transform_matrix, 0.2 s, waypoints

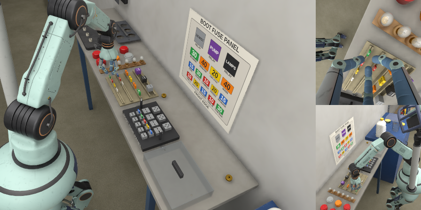R 369 396 949, 1 -1 -100, 100 -2 1, 21, tips 0 -19 147, 16 9 147, -16 9 147. Base. Camera 61 -675 1753, 37 63 -69, 89 -44 7
matrix: 0.016 1.000 0.008 0.369 1.000 -0.016 -0.006 0.396 -0.006 0.008 -1.000 0.949; gripper: 0.021; thumb: 0.000 -0.019 0.147; index: 0.016 0.009 0.147; middle: -0.016 0.009 0.147
base: 0.000 0.000 0.000

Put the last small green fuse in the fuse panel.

matrix: 0.015 1.000 0.010 0.369 1.000 -0.015 0.000 0.404 0.000 0.010 -1.000 0.936; middle: -0.016 0.010 0.147
